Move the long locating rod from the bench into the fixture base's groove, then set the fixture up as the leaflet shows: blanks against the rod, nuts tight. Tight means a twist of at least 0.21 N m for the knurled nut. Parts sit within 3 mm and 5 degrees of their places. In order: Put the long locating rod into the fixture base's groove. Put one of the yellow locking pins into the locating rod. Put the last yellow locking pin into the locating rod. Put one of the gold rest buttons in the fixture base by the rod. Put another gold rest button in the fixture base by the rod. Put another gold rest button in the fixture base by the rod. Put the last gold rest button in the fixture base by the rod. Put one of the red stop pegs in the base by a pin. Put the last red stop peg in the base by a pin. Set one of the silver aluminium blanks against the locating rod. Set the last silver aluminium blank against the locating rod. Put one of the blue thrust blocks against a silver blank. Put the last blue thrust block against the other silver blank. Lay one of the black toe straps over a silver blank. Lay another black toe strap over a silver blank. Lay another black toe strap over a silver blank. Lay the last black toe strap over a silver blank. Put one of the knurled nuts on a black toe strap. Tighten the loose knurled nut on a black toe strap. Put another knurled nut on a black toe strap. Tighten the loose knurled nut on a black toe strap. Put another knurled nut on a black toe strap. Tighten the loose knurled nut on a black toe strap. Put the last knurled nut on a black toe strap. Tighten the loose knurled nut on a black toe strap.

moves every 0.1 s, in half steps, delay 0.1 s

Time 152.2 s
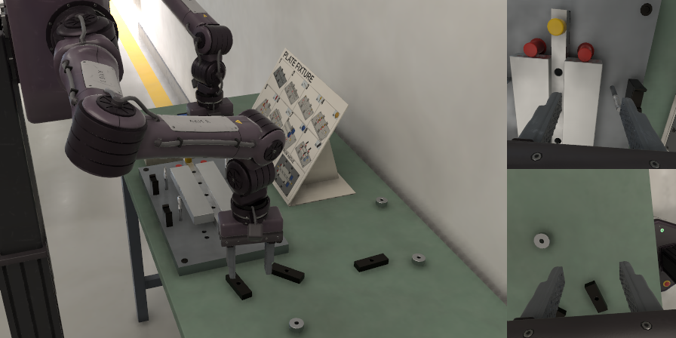C531 R494700495499600500402499482057e445602448 L468710638500600500594500533060e430607688

L463502604e421484539
L463504604e423484531
L465504605e425488525
L466502603e428490520
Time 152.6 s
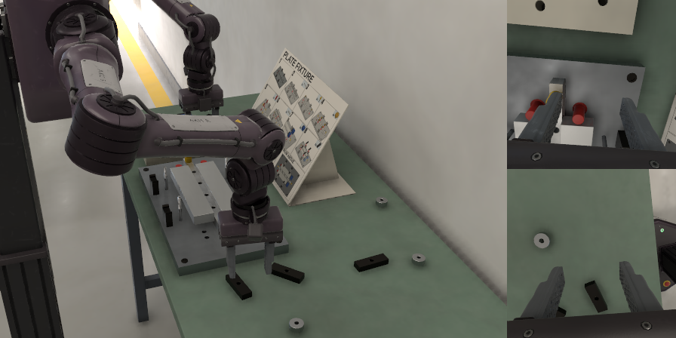C531 R494700495499600500402499482057e445602448 L460711664500600500594500533060e407603699

L463502604
L466502603
L466502603
L466504603
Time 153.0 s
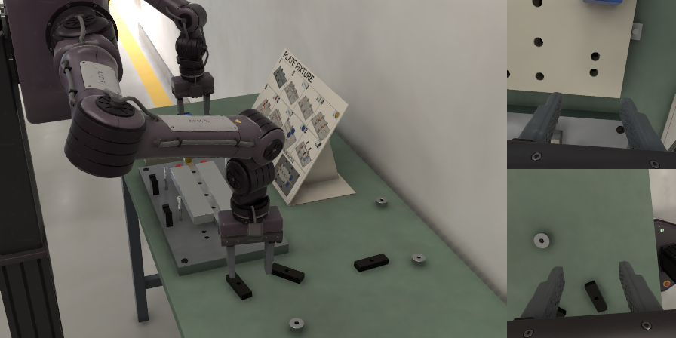C531 R494699495499600500402499482057e445603448 L452712687500600500594500533060e392602701

L465502601
L465502601
L473508580e488496500
L483518548
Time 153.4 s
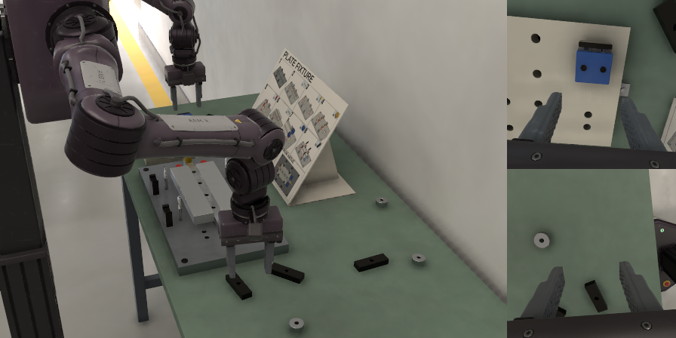C531 R494699495499600500402499482057e445602448 L445713707500600499594500533060e384602701

L492518521
hold
hold
hold
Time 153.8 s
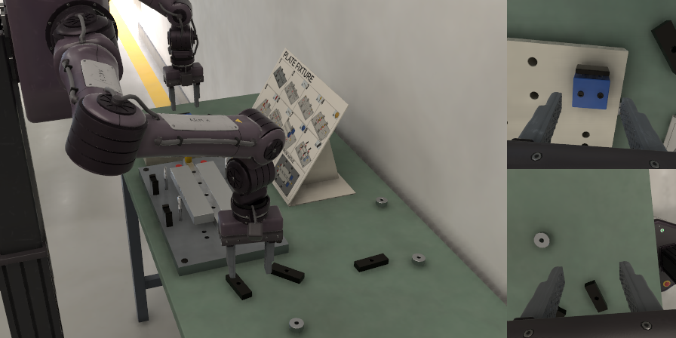C531 R494700495499600500402499482057e445602448 L445716710500600500594500533060e385602701

hold
L498508499
L499518497
L499528495
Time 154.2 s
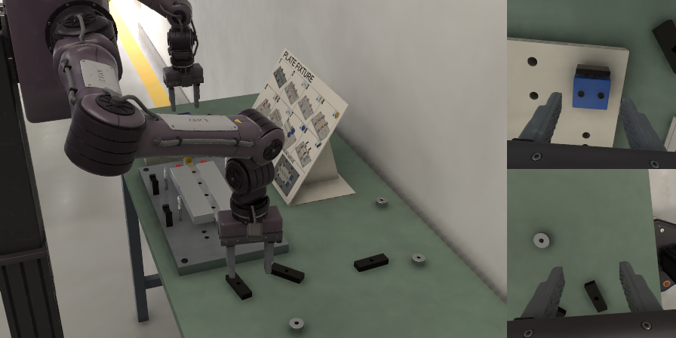C531 R494699495499600500402499482057e445602448 L445718710500600500594500533060e386603701

L500532496
L497530498
L497520498
L498510499
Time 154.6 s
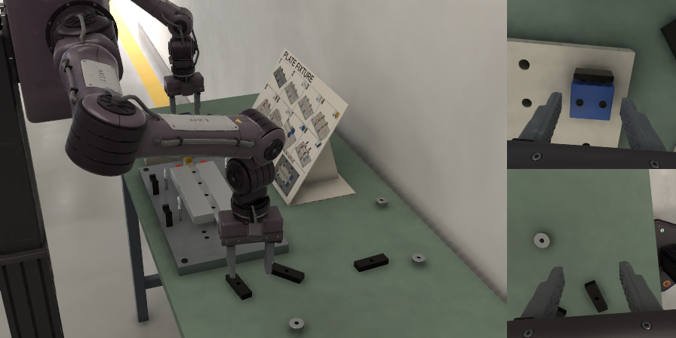C531 R494700495499600500402499482057e445602448 L445724709500600500594500533060e389605701

L498502499
hold
L498498499500500500460
L498498499500500500460
L498498499500500500460
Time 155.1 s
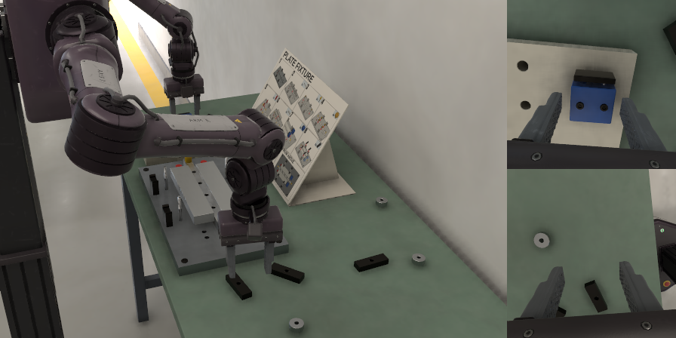C531 R494699495499600500402499482057e445602448 L445725709500600500594500533060e390605701

hold
L498498499500500500460
L498500499500500500490
L498500499500500500490
L498500499500500500490
hold
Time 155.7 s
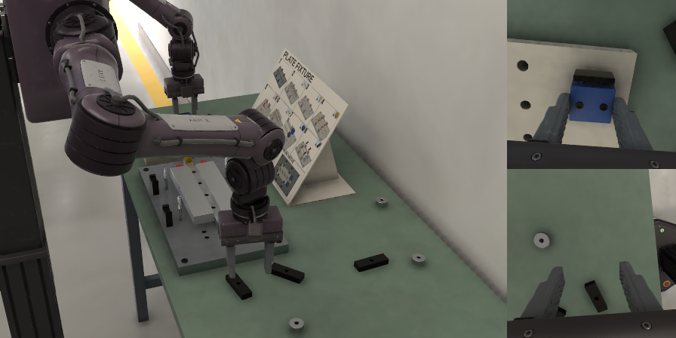C531 R494700495499600500402499482057e445602448 L445725709500600500594500533043e390605701

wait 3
L498484499
L498464499
L501434491
L502416478
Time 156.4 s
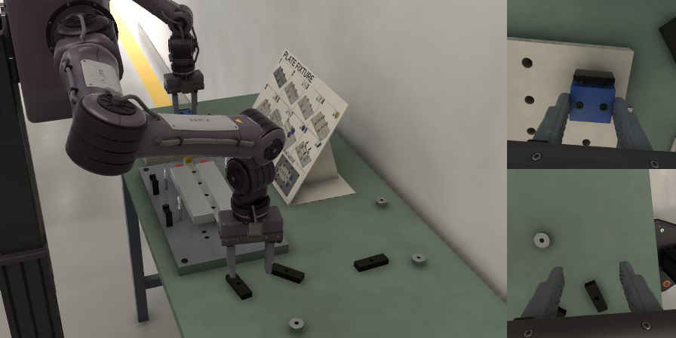C531 R494700495499600500402499482057e445602448 L445717709500600500594500533043e386603701

L507430446
L513458417
L516482400
L516494395
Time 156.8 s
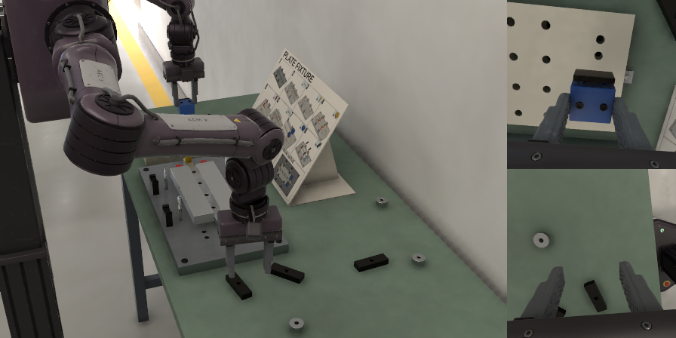C531 R494699495499600500402499482057e445602448 L447707693500600500594500533043e384602701

L517500394e548500501
L516500395e557500499
L516498395e566502495
L514498394
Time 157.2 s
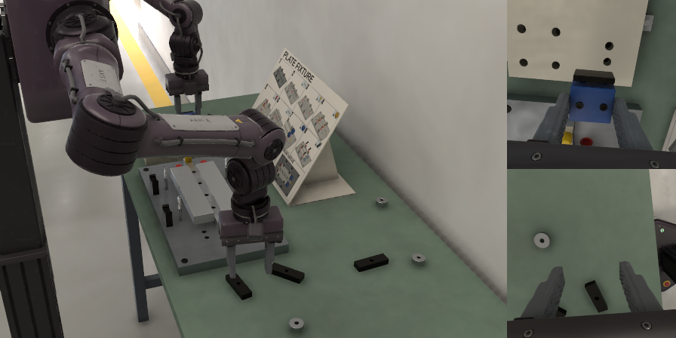C531 R494700495499600500402499482057e445602448 L451707673500600500594500533043e392602701

L514500394
L516500395
L517500394
L516500395e593514465
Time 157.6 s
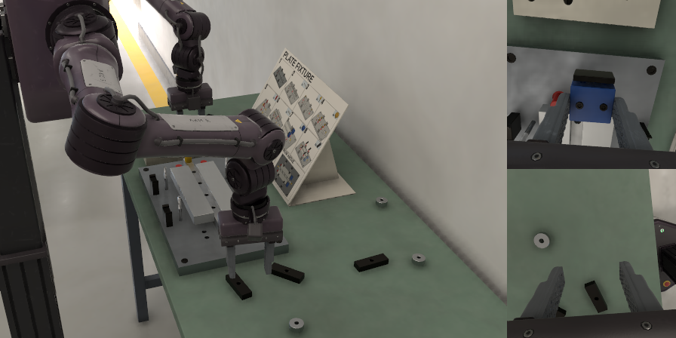C531 R494700495499600500402499482057e445602448 L455708650499600500594500533043e408604699

L516498395e595514454
L515498397e594514444
L513500396
L515500397
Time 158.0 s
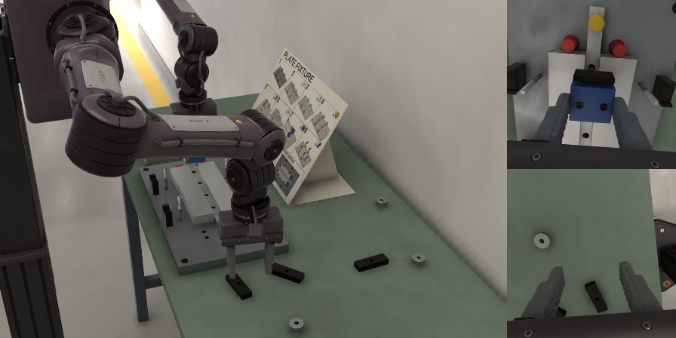C531 R494700495499600500402499482057e445602448 L459708623499600500594501533043e434609685

L515498397
L515498397e576508412
L513500396e574494404
L515500397e563494403
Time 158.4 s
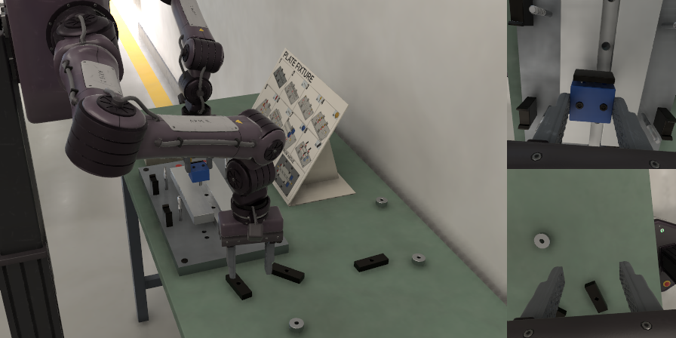C531 R494700495499600500402499482057e445602448 L463709600499600500594501533043e450611666

L515498397e554488397
L514496399e544492396
L513498401e531504402
L511502408
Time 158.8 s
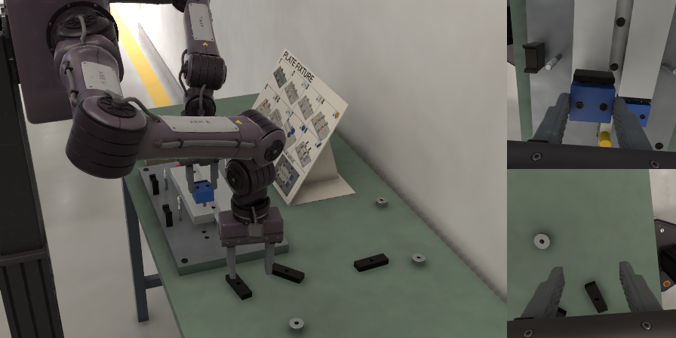C531 R494700495499600500402499482057e445602448 L467709580499600501594501533043e458610650

L506510439
L504516470
L501512491
hold
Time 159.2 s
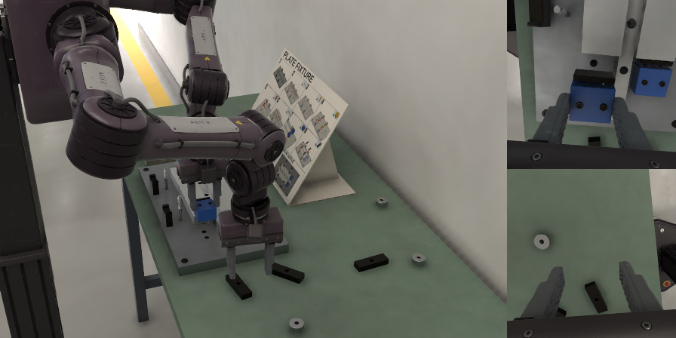C531 R494700495499600500402499482057e445602448 L468712568499600500594501533043e461613636

hold
hold
L495514504
L494530510
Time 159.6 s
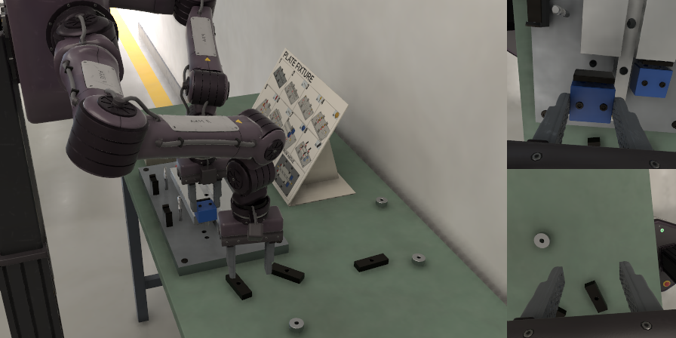C531 R494700495499600500402499482057e445602448 L468713569499600500594500533043e461614635

L494534510
L497530510
L496524507501500498500
L494514506
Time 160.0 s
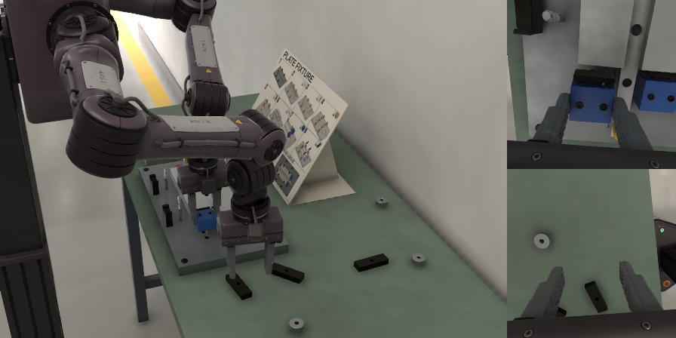C531 R494700495499600500402499482057e445602448 L468720570500600500594500533043e460618636

L495506504
L498502503
L499504502
L499510502
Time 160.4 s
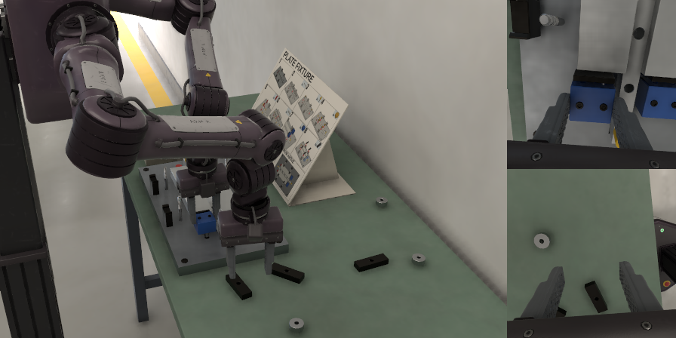C531 R494700495499600500402499482057e445602448 L468722571500600501594500533043e460619636

L497516501
L496520502
L496514502
hold
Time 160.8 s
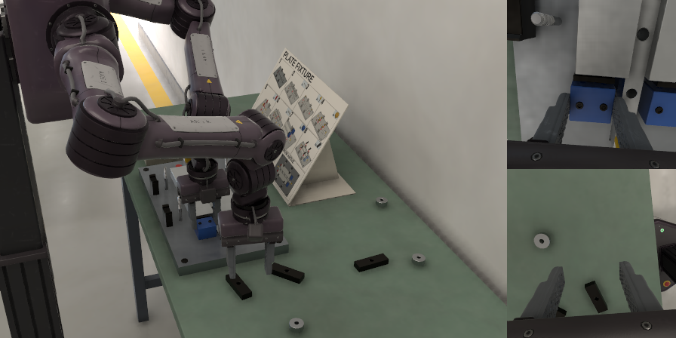C531 R494700495499600500402499482057e445602448 L468726571500600500594500533043e459621635

hold
L497500501500500500510
hold
hold
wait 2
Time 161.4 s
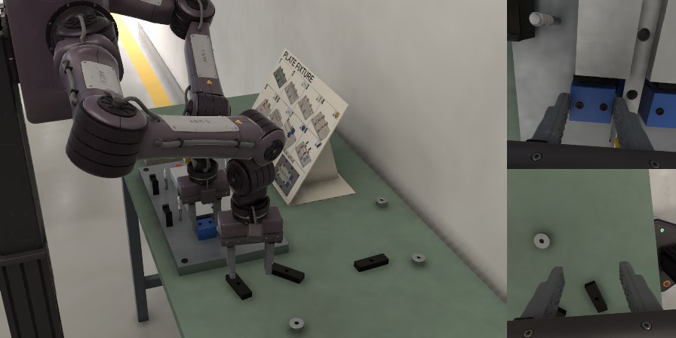C531 R494700495499600500402499482057e445602448 L468726571500600500594500533053e459621635

hold
R496502507500498500489 L496490502
R494508517501496498500 L495476504
R490520536499492497500 L493454515e506470517
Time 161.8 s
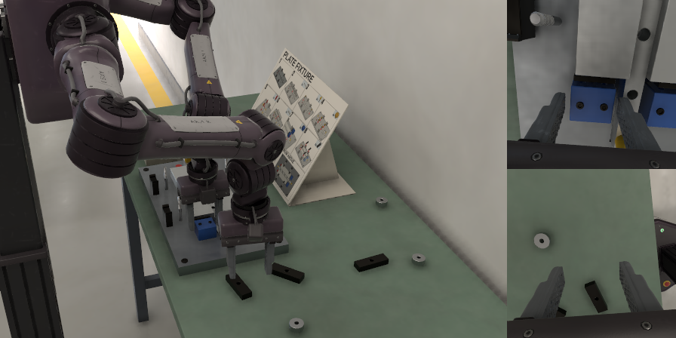C531 R494700496499600500402499481057e447602448 L467725571500600500594500533053e459620636

R488532556498486499500 L487434534e505454538
R486542571500482500500 L479434558
R483546579500480500500 L471454583
R481548579500478500500 L466472596
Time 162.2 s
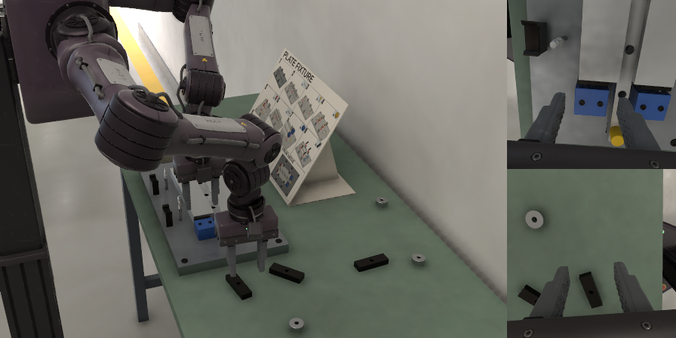C531 R492707506500600500404500472046e457601452 L465713577500600500594500533053e459613644

R482548580501480498500 L463484601
R482548578501480498500 L461490600e458474589
R483548571503480499500 L462490598
R486542555503484499500 L462488598
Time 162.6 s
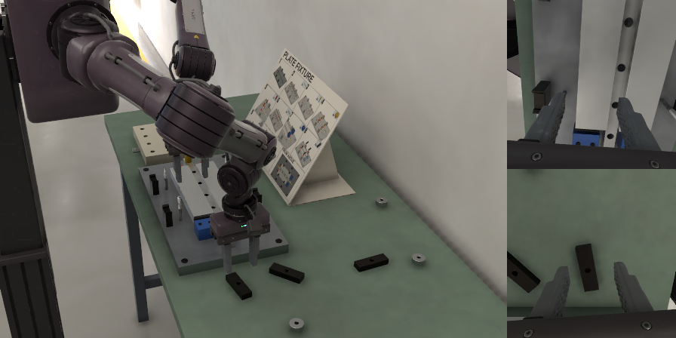C531 R488720526500600499410500455046e479606469 L457709602500600500594500533053e449606670

R491532530 L462488598
R496520511500498500500 L464490600
L463490601e406474575
R497500501e504498505 L463490601e400474566
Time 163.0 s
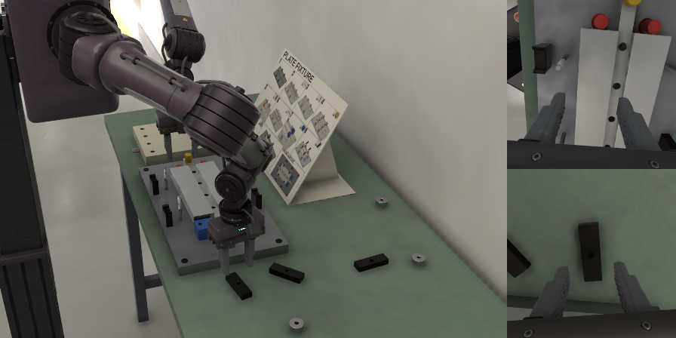C531 R487726531500600500413500451046e483609473 L450707621500600500594500533053e436602684

L464488600e380488564
L464488600e363506553
L461490600e356514538
L463490601
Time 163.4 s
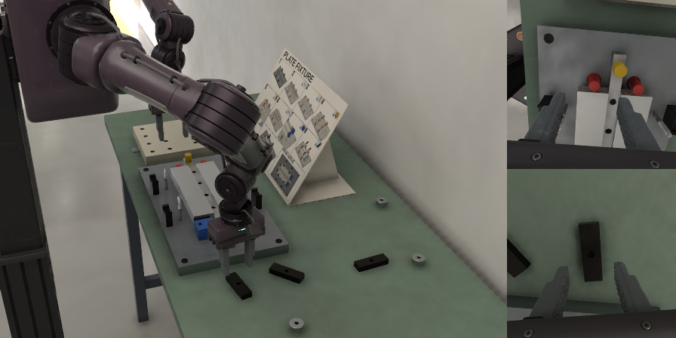C531 R487726531500600500413500451046e483609474 L442704645500600500594500533053e400601700

L463490601
L464490600
L465490598
L465488598
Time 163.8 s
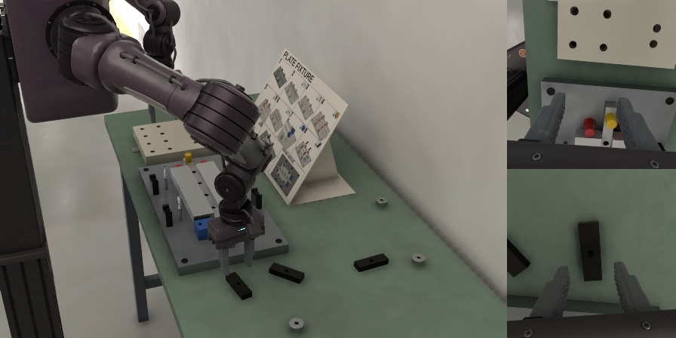C531 R487726532500600500413500451046e483609474 L435702665500600500594500533053e379601701

L465488593
L470490578
L479494555
L487496530
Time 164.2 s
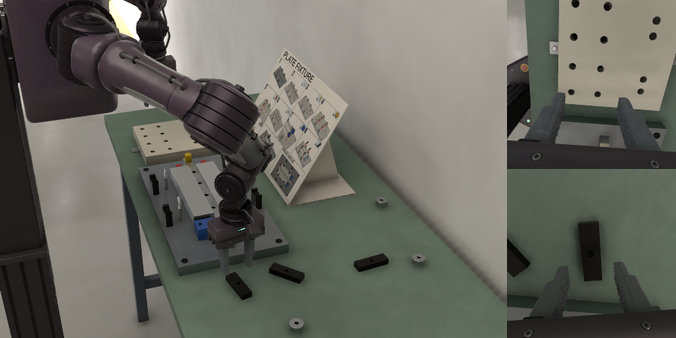C531 R487726532500600500413500451046e483609474 L427700687500600500594500533053e360602696

hold
L498498499
hold
hold
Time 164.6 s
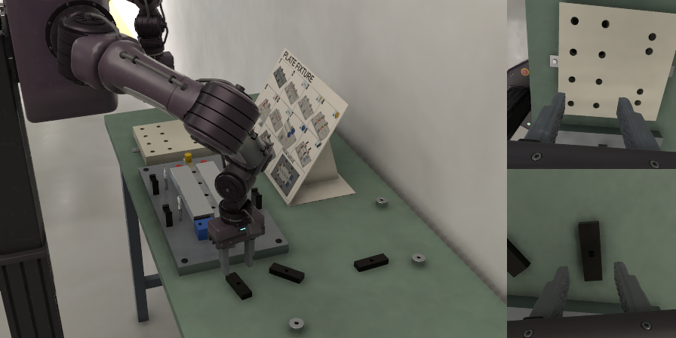C531 R487726532500600500413500451046e483609474 L427700689500600500594500533053e359602696

hold
R500510496
R502522492
R501536491500502500500
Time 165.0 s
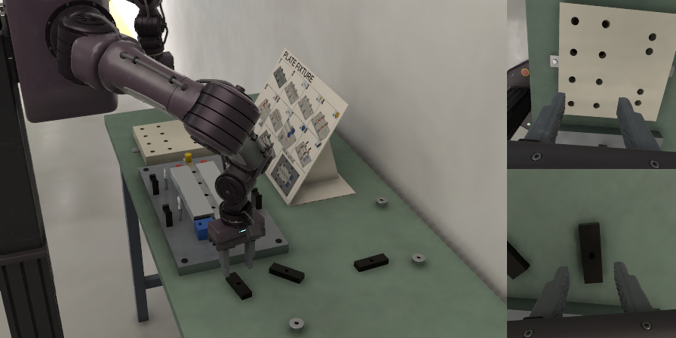C531 R487729531500600500413500451046e483610474 L426700689500600500594500533053e359602696

R500544493
R500538496
R499526497
R498514499
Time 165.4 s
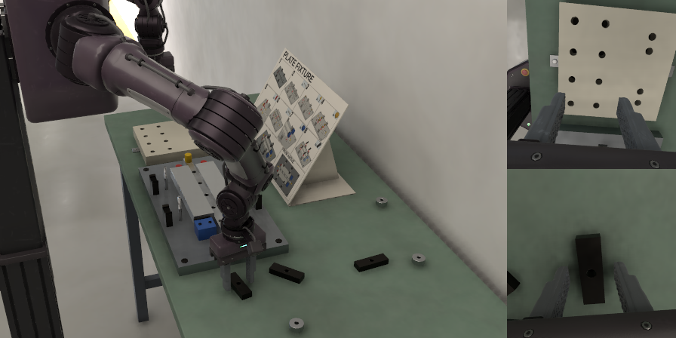C531 R488736530500600500413500452046e484613476 L427700689500600500594500533053e359602696

hold
hold
R498498499500500500460
R499498497500500500460
R499500497500500500460
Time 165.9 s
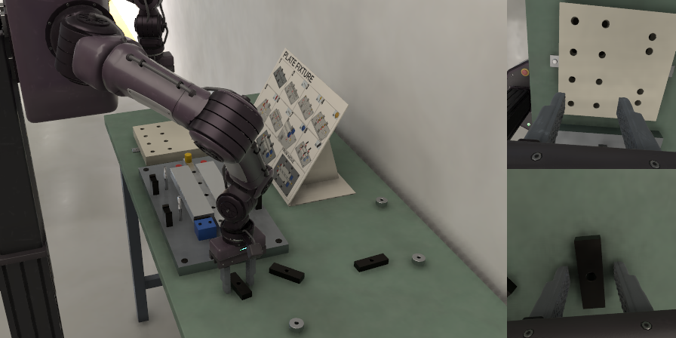C531 R488737530500600500413500451045e485614477 L426700689500600500594500533053e359602696

R498500499500500500461
hold
hold
hold
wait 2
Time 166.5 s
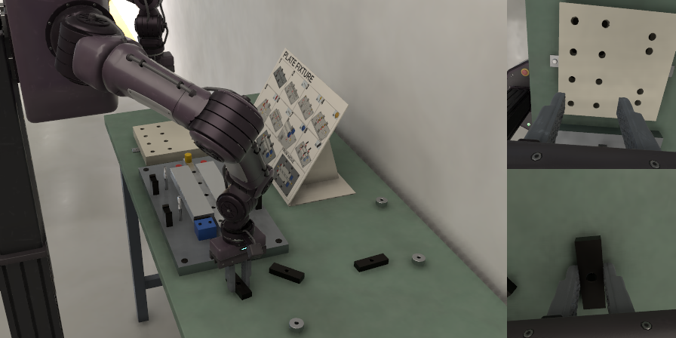C531 R488737530500600500413500451024e485614477 L427700689500600500594500533053e359602696

hold
R498482499
R496464502
R490444513501506498500 L498498499
R478432524500516500500
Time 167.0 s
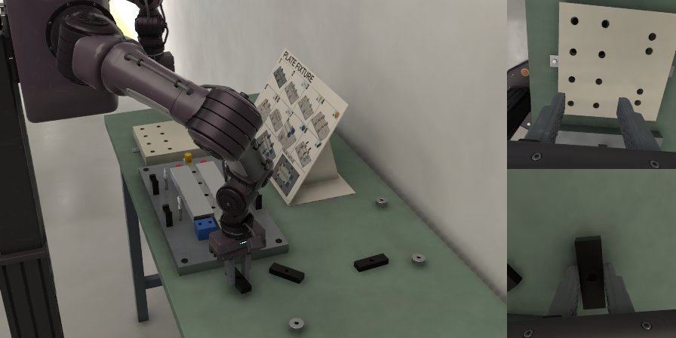C531 R487732531500600500412500452024e484613476 L427700689500600500594500533053e359602696

R470438535500538500500
R463452546500558500500e517496522
R456466558500568500500
R452474565500570500500
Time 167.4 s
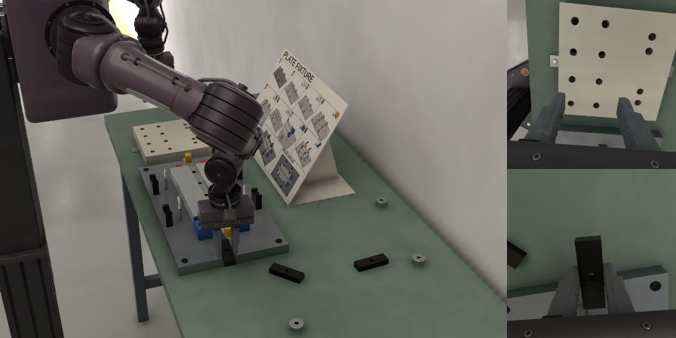C531 R479719542500600500401500490024e486610479 L427699689500600500594500533053e359602696

R447478566500572500500
R446478568500572500500
R446478568500572500500
R447478566500572500500e526526585
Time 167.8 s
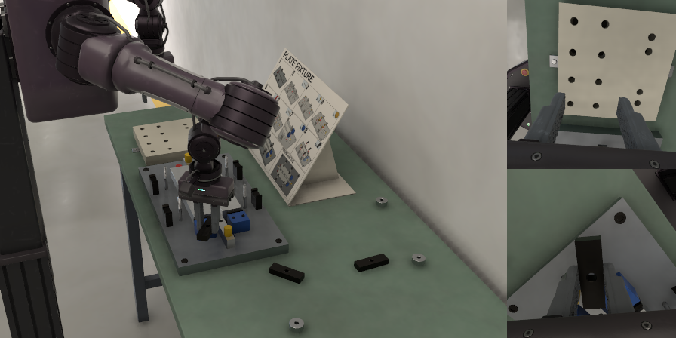C531 R468715557500600500410500543024e493617493 L427700689500600500594500533053e359602696

R448476567500572500500e525514594
R448476567500572500500e525492610
R448478567500570500500e521472620
R450482561500566500500e513464615
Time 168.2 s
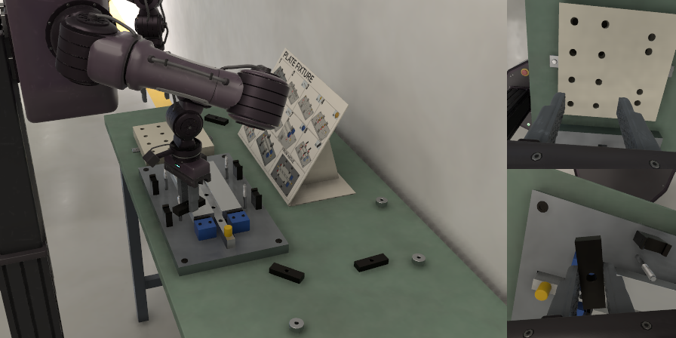C531 R457710572500600499444500583024e498616517 L427700689500600500594500533053e359602696

R464496541500550500500e504472584
R480510521500528500500e498492546
R491508507502512501500
hold
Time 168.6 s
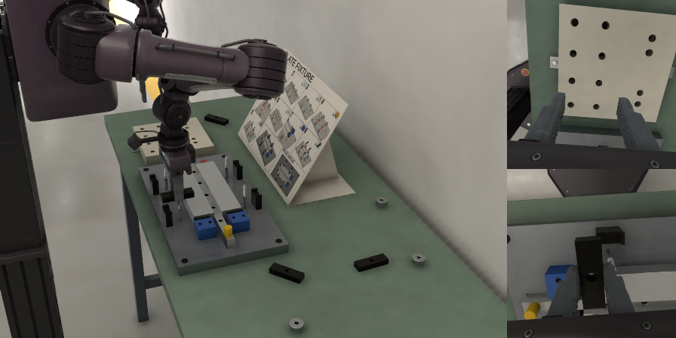C531 R451711579500600499466501594024e498613529 L426700689500600500594500533053e359602696

hold
hold
R500502512
R502504524
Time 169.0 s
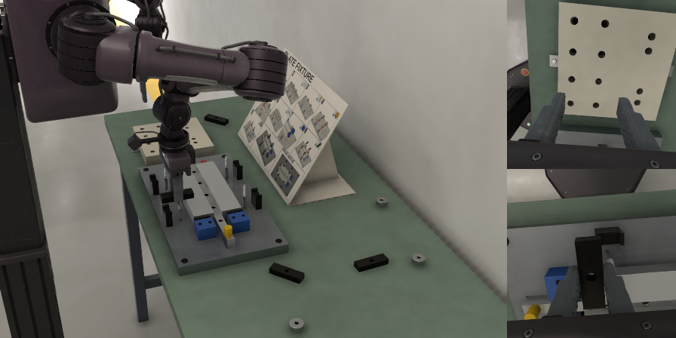C531 R452711579499600500466500594024e498614529 L427700689500600500594500533053e359602696

R502502527501502498500
R503502523
R500504512
R497506501
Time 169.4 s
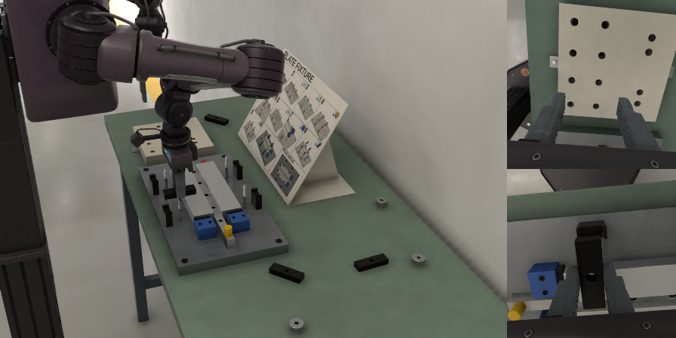C531 R452712585500600500467500595024e497615534 L426700689500600500594500533053e359602696

R499510497
R499514497
R499522497
R499530497
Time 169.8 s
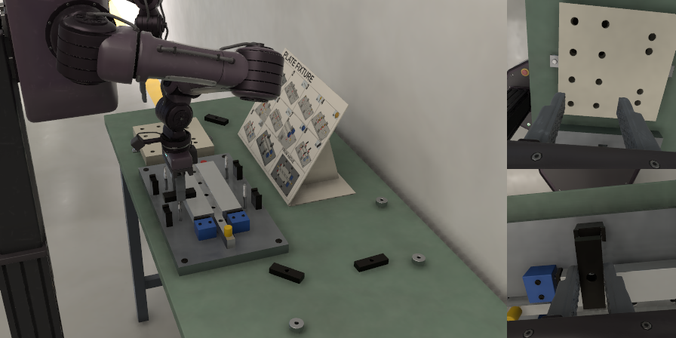C531 R452716585500600500467500594024e496617534 L426700689500600500594500533053e359602696

R499534497
R499532497
R499518497
hold
